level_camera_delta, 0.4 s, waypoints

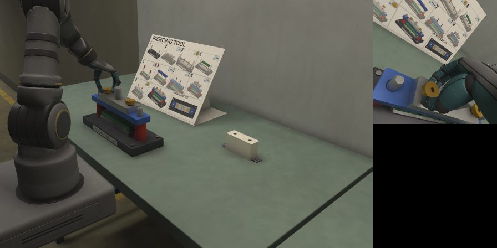R -264 358 1105, 0 100 0, 94 0 34, 23, tips 13 24 104, 19 59 105, 5 58 105. Base. Camera 500, 1 40 92, 100 -2 0

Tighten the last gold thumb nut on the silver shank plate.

R501499501500515500484t503530487i499487497m500485494
